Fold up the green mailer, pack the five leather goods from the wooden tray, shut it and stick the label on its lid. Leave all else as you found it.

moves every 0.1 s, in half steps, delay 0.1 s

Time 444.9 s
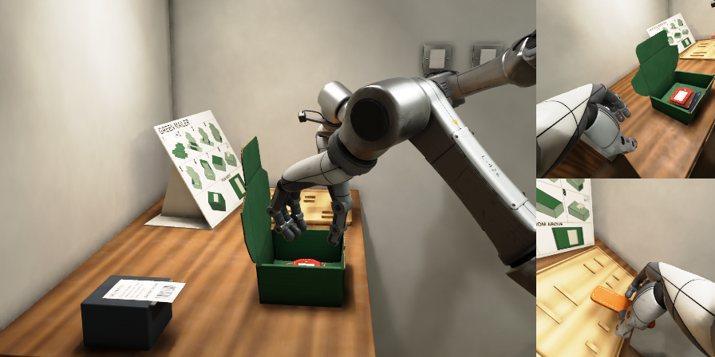C512 R537581646499600502496498600015t516529622i518572624m507549568r489547561e620529656 L515563453506596527584509447040t514478634i525421635m507421635r489421631e597571403

R490494388500464500500e461490487
R490496388498464499500e457492482
R490496393498464499500e458506476
R490494393498464499500e457516471
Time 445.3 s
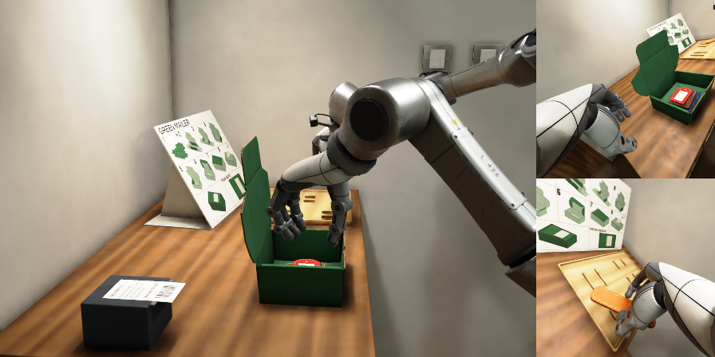C512 R535580622499600502470498595015t516529622i518572624m507549568r489547561e612529653 L515563453506596527584509447040t514478634i525421635m507421635r489421631e597571403

R491496391498464499500e454518467
R489496390499464502500e452516463
R490496393499464502500e451514460
R490494393498464499500e451514458
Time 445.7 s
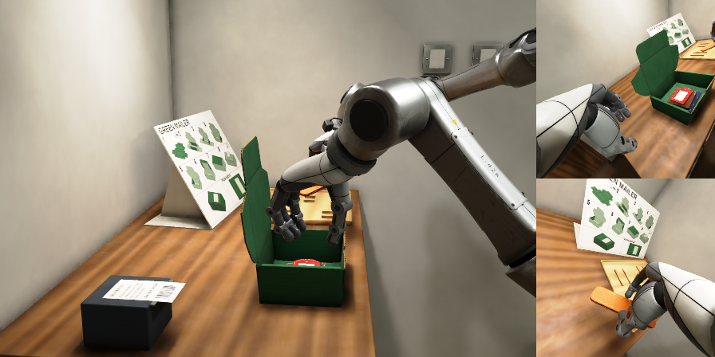C512 R532580599499600502445498584015t516529622i518572624m507549568r489547561e603532646 L515563453506596527584509447040t514478634i525421635m507421635r489421631e597571403

R490494393498464499500e450512455
R487496394499464502500e451510453
R485498394499464502500e451508449
R482498395498464499500e450506446
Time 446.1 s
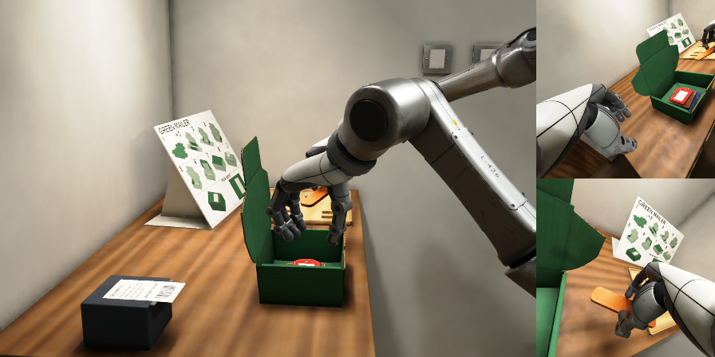C512 R529579576498600502425498566015t516529622i518572624m507549568r489547561e592535636 L515563453506596527584509447040t514478634i525421635m507421635r489421631e597571403

R479500396498466499500e451504444
R477504396497466501500e455502442
R474504397497464501500e458498441
R473506399499464502500e459498439
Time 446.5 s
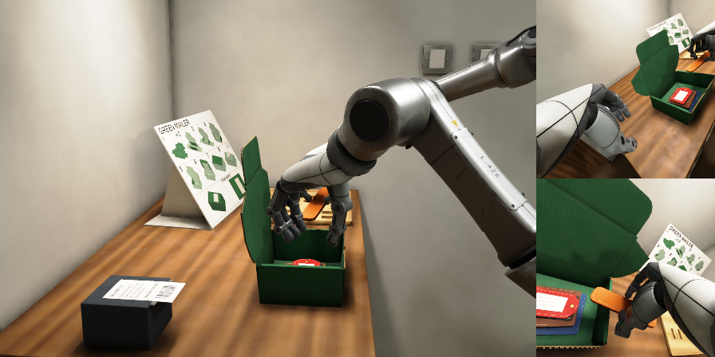C512 R525580553499600501410498544015t516529622i518572624m507549568r489547561e581536623 L515563453506596527584509447040t514478634i525421635m507421635r489421631e597571403

R471514402499466502500e463502440
R475538414497472501500e478520446
R482562432497476501500e496542451
R490582462497486501500t500506498m500500499r500500499e512552468
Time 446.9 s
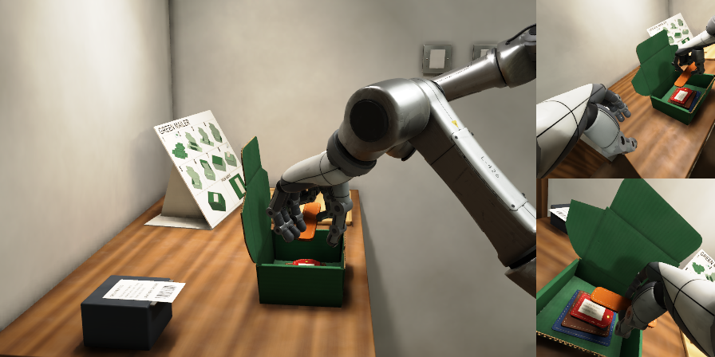C512 R519584531499600501402498521015t516529622i518572624m507549568r489547561e574537610 L515563453506596527584509447040t514478634i525421635m507421635r489421631e597571403

R497586489e520546486
R501570503
R501546505
R502522504
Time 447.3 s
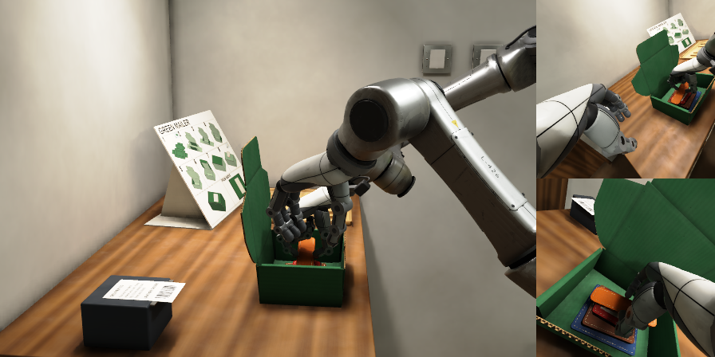C512 R517601526499600501401499514015t516529622i518572624m507549568r489547560e576546605 L515563453506596527584509447040t514478634i525421635m507421635r489421631e597571403

R503508502499500502500
R502500504
hold
Rt500506498
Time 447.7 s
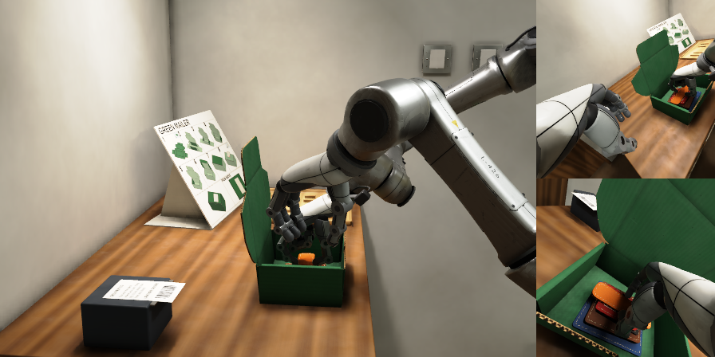C512 R517604526498600500401498514015t516529622i518572624m507549568r489547560e577548605 L515563453506596527584509447040t514478634i525421635m507421635r489421631e597571403

Rt500506498
Rt500506498
R502498504t500506499
Rt500506499
Rt500506498
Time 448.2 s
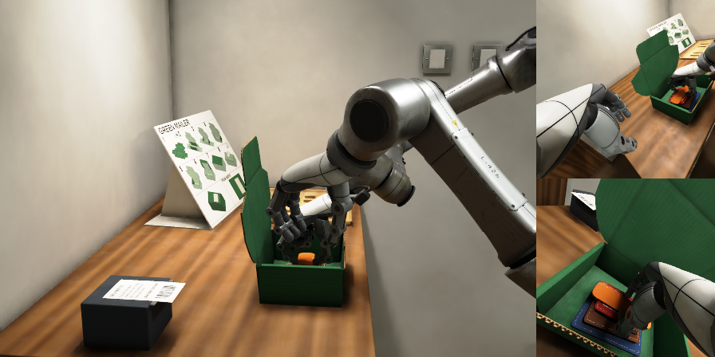C512 R517604526498600500401498515015t516529622i518572624m507549568r489547560e577548605 L515563453506596527584509447040t514478634i525421635m507421635r489421631e597571403

Rt500506498
Rt500506498
Rt500503499i501497499
Rt500500501i500499500
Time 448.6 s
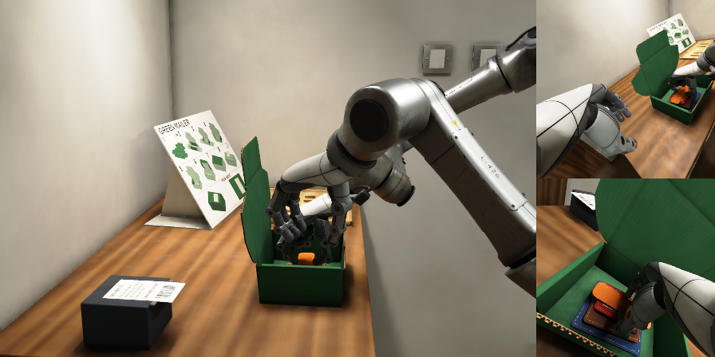C512 R517604526498600500401498515015t516529622i518572624m507549568r489547560e577548605 L515563453506596527584509447040t514478634i525421635m507421635r489421631e597571403

Rt500499500i500501500
hold
Rt500498500i500502500
Rt499496500i499504500m500499505r500498504
Rt499493500i499507500m500499506r500499505
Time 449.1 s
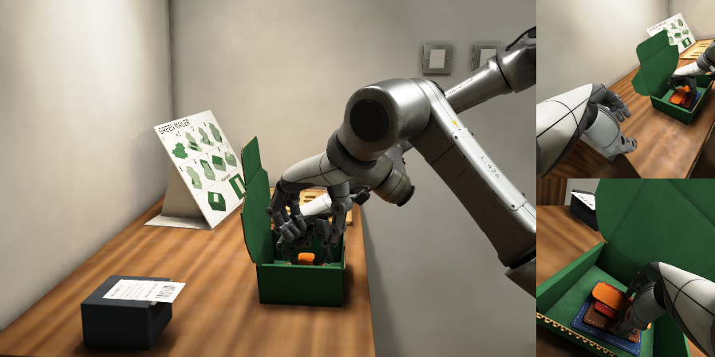C512 R517604526498600500401498515016t516528622i518573624m507549568r489547560e577548605 L515563453506596527584509447040t514478634i525421635m507421635r489421631e597571403

Rt499492500i499508500m500500506r500499506
Rm500500506r500499506
Rm500499506r500499505
Rr500499504
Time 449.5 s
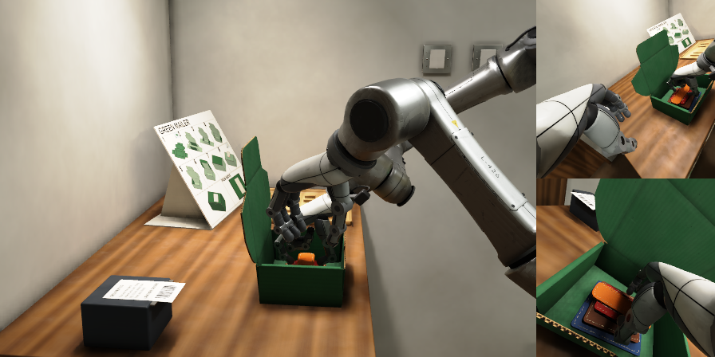C512 R517604526498600500401498515028t515520622i517582624m507548575r489545567e577548605 L515563453506596527584509447040t514478634i525421635m507421635r489421631e597571403

Rm500500502
R501492503
R501482503
R502452501
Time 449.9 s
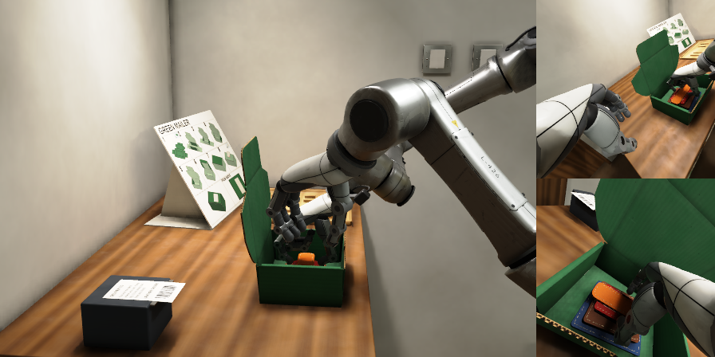C512 R517603526498600500401498515029t515519622i517583624m507547580r489544571e577547605 L515563453506596527584509447040t514478634i525421635m507421635r489421631e597571403

R503412502m500500501e479456509
R504384505e472440512
R507376508501500503500e474438513
R512376511501498505500e479440516
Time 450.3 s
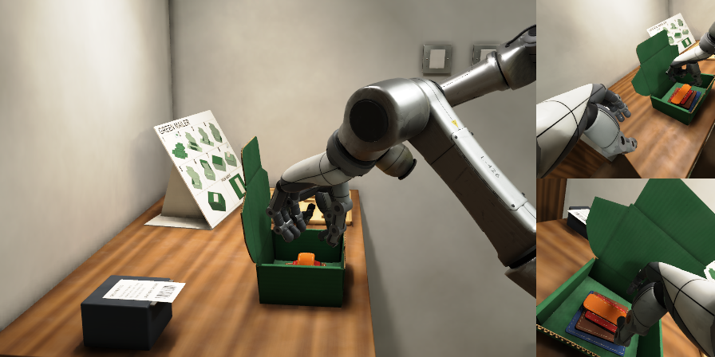C512 R517587527498600500401498515029t514519622i517583624m507547580r489544571e574540607 L515563453506596527584509447040t514478634i525421635m507421635r489421631e597571403

R515376518502498508500e485440519
R518376522503498511500e488440521
R519376523502498513500e489440519
R504382521501498510500e488434514
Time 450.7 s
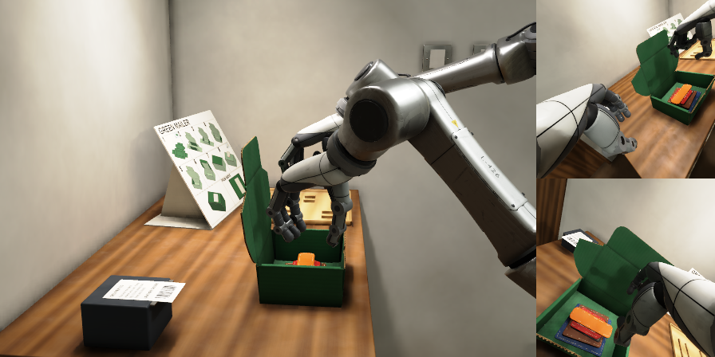C512 R519561530491600501401491513029t514519622i517583624m507547581r489544571e571527612 L515563453506596527584509447040t514478634i525421635m507421635r489421631e597571403

R478388518
R442408513502500497500
R408438507500500488500
R387460500497500485500
